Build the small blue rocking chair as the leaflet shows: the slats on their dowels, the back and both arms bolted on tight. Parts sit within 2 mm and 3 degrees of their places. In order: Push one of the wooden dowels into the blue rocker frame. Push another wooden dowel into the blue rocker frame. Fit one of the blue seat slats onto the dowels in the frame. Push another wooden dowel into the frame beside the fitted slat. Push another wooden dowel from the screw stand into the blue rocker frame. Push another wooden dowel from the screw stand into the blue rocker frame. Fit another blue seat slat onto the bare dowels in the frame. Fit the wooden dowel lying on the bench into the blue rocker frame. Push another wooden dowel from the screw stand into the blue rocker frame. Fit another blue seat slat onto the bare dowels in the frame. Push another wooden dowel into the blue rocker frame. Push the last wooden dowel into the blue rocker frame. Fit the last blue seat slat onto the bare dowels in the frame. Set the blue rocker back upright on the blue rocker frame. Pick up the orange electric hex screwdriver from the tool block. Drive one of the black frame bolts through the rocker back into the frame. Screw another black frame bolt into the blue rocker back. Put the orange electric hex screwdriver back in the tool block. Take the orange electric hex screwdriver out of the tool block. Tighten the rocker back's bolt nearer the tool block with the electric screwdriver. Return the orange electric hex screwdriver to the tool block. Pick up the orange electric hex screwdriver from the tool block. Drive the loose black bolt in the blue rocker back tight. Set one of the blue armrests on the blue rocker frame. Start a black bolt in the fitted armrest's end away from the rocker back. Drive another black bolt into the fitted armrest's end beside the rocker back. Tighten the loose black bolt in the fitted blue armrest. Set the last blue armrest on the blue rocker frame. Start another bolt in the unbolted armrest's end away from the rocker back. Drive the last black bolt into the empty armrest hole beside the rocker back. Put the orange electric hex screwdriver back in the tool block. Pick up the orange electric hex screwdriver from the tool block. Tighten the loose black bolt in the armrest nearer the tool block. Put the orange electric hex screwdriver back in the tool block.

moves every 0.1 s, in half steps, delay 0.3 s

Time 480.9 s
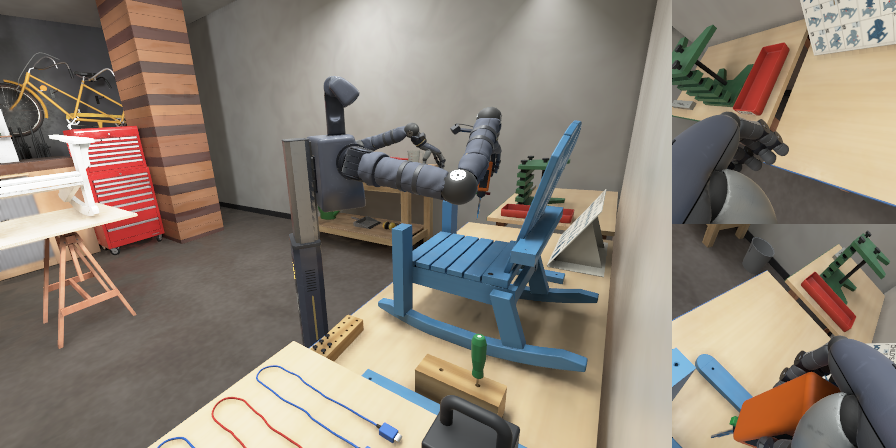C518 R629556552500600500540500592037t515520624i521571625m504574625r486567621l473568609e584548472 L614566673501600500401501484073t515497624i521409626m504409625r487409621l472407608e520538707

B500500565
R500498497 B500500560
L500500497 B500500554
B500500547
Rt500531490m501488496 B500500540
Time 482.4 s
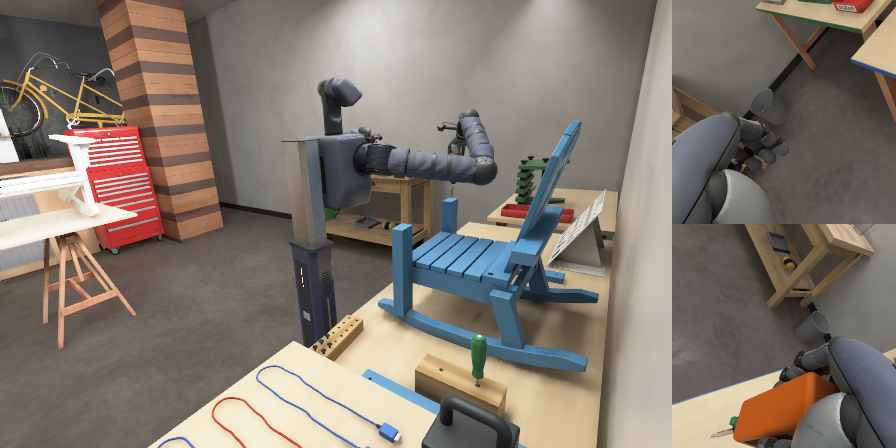C518 R628555611500600501499499600038t515520624i521571625m504574625r487566621l473568609e619548521 L565566716501600501416501446073t515497624i521409626m504409625r487409621l472407608e467538711

B561500500
B565500500
B566500500
B564500500
L499500501 B560500500
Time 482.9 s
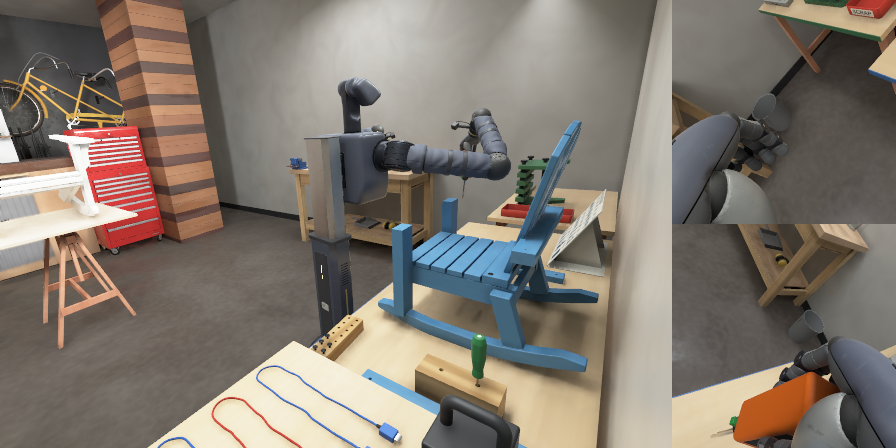C518 R651556631500600500499500600038t515520624i521571625m504574625r487566621l473568609e641548540 L588566736500600500416500446073t515497624i521409626m504409625r487409621l472407608e489538730

R496496499 B553500500
B545500499
B534500499
B522500500
hold
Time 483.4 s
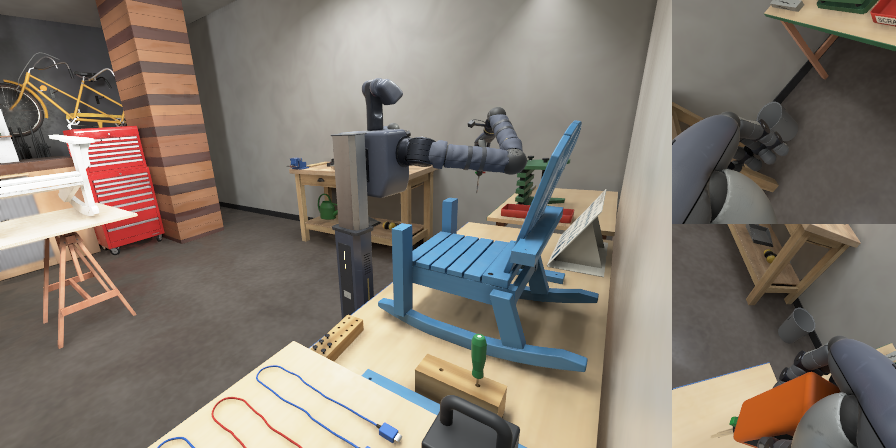C518 R674556651500600500499500600038t515520624i521571625m504574625r487566621l473568609e664548560 L611567756500600500416500446073t515497624i521409626m504409625r487409621l472407608e512538749

B501500497
B499500490
B500500482
B500500476
R506500500 L506502500 B500500469
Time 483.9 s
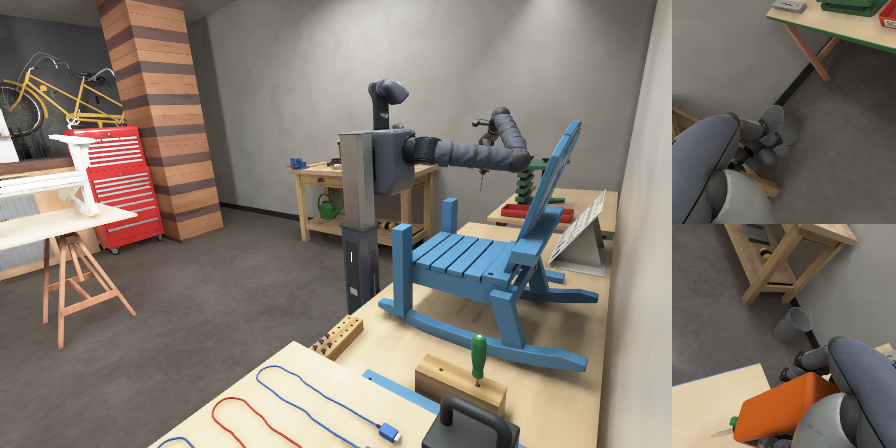C518 R678556653500600500500500600038t515520624i521571625m504574625r487566621l473568609e668548562 L616566758500600500415500447073t515497624i521409626m504409625r487409621l472407608e518538753

B500500463
L499498496 B500500457
R499496496 B500500451
R500498497500502500500 B500500445
B500500440
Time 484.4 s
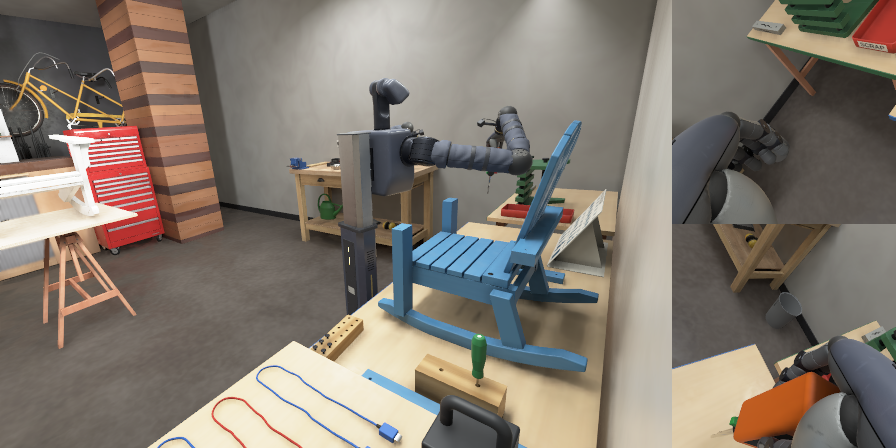C518 R682556636500600500512500599038t515520624i521571625m504574625r487566621l473568609e661548547 L633566748500600500410500457073t515497624i521409626m504409625r487409621l472407608e534538755

L501498499 B500500436
B500500431
B500500427
B500500423
R499498499 L499500499 B500500420
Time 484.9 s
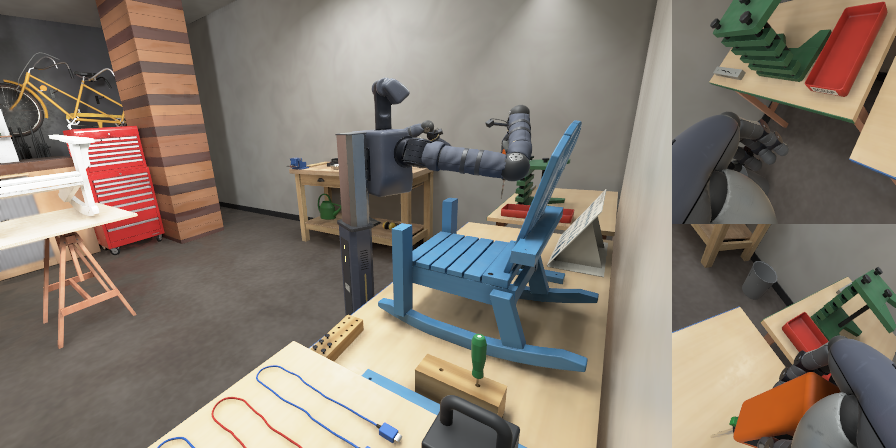C518 R683556603500600500535500594038t515520624i521571625m504574625r487566621l473568609e642548521 L661566724500600500402500479073t515497624i521409626m504409625r487409621l472407608e566538752

B500500417
B500500416
B500500414
R497496500 B500500413
B500500413
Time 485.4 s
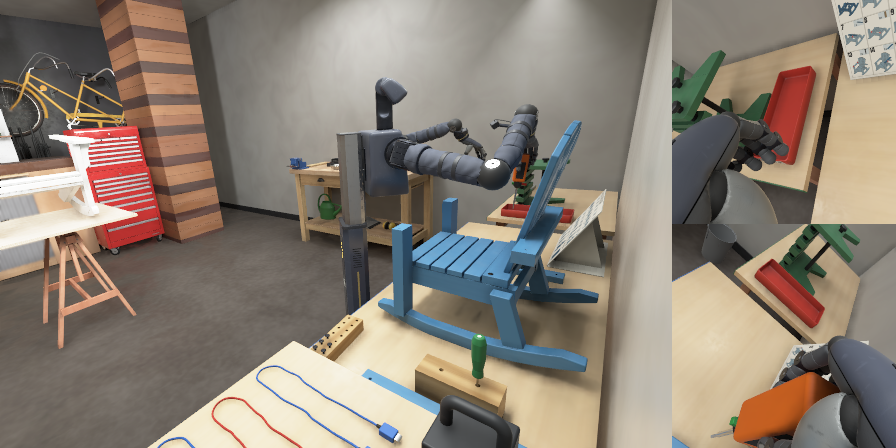C518 R673556562500600500561500579038t515520624i521571625m504574625r487566621l473568609e610548496 L687566683500600500400500508073t515497624i521409626m504409625r487409621l472407608e605538739

B500500413
Rt502532490m500487496 B500500414
B500500415
B500500417
B500500420
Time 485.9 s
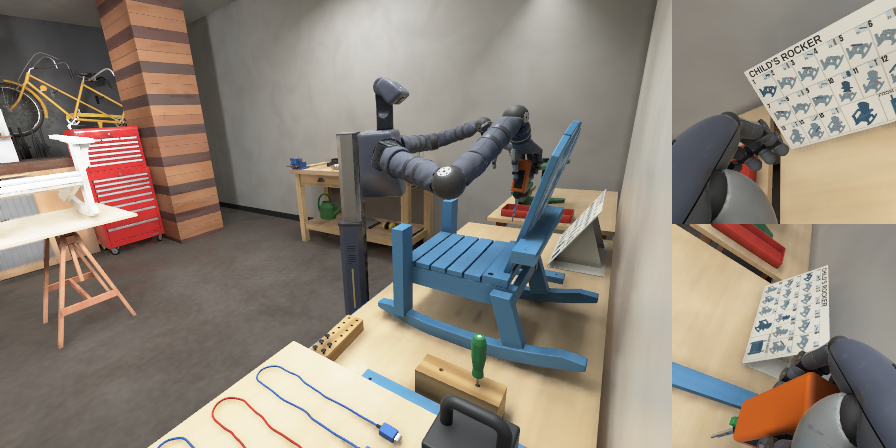C518 R649556523500600500583500556037t515520624i521571625m504574625r487566621l473568609e568548480 L701566633500600500408500539073t515497624i521409626m504409625r487409621l472407608e640538712

B500500423
B500500427
B500500430
B500500435
B500500440
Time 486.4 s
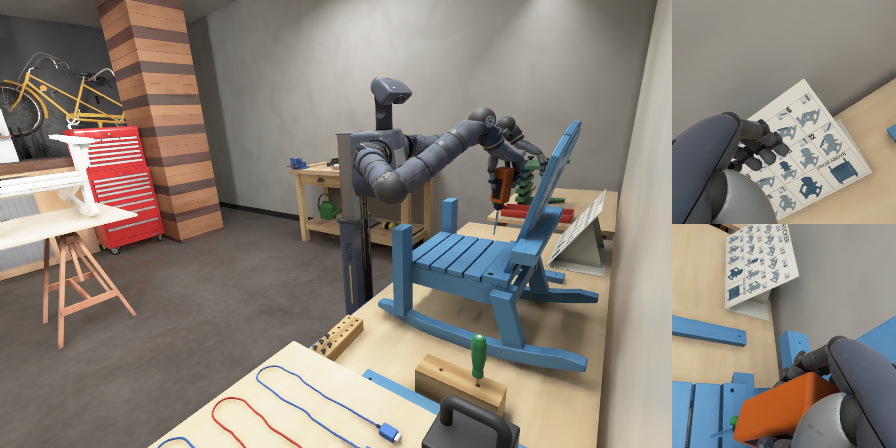C518 R617556495500600500596500529037t515520624i521571625m504574625r487566621l473568609e528548478 L699566586500600500423500564073t515497624i521409626m504409625r487409621l472407608e664538679

B500500446
B500500451
R503498503 B500500457
L501500504 B500500463
B500500470
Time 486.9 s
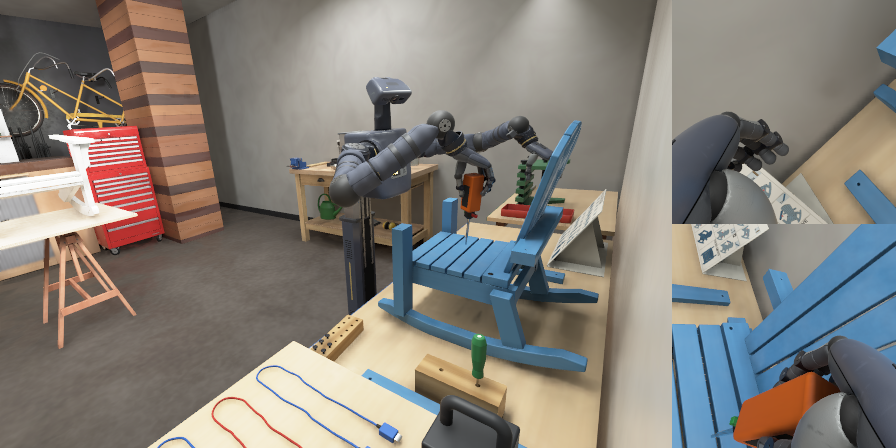C518 R589556482500600500600500508037t515520624i521571625m504574625r487566621l473568609e498548483 L689566553500600500439500579073t515497624i521409626m504409625r487409621l472407608e674538651

Rt501531490 B500500476
B500500483
R503496503 L501498504 B500500490
hold
hold
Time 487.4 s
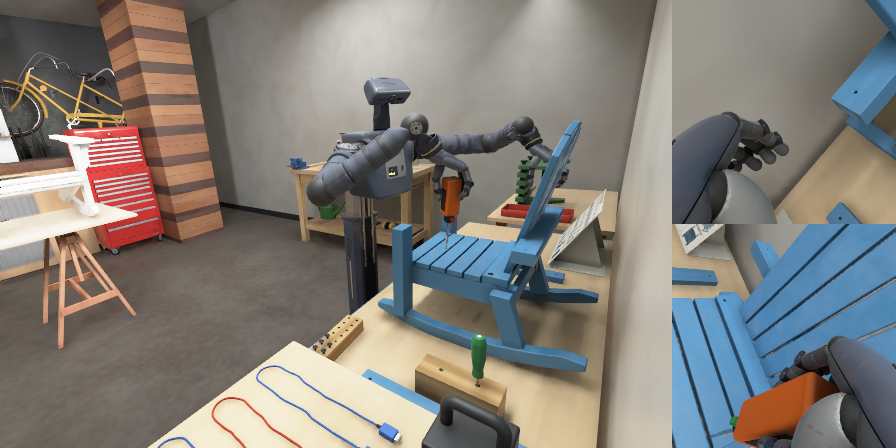C518 R575556477500600500600500498038t515520624i521571625m504574625r487566621l473568609e485548489 L681566538500600500448500585073t515497624i521409626m504409625r487409621l472407608e677538637

R490484499500498500500
R472478494500496500500
R442500485500494500500
R419532479500492500500
R407548475500490500500
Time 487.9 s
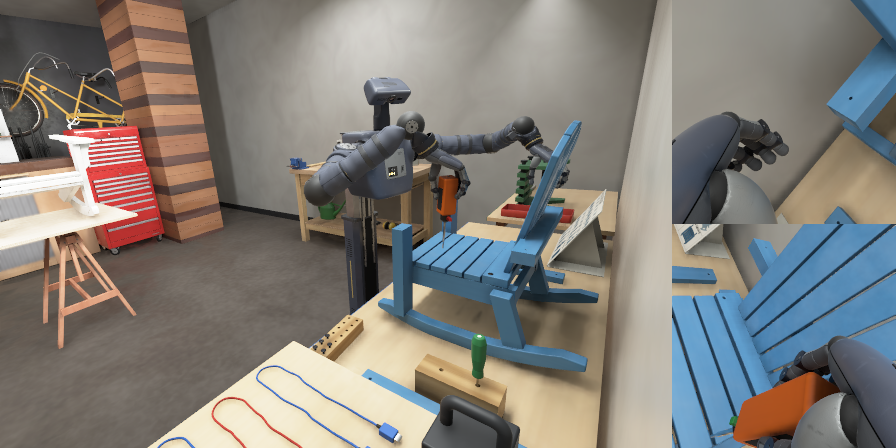C518 R572554477500600500600500498037t515520624i521571625m504574625r487566621l473568609e483547489 L681566537500600500448500585073t515497624i521409626m504409625r487409621l472407608e678538636

R404550475500488500500
R405550476500488500500
R408550476499490501500
R407550475499490501500
R405548476500488500500 L500500500
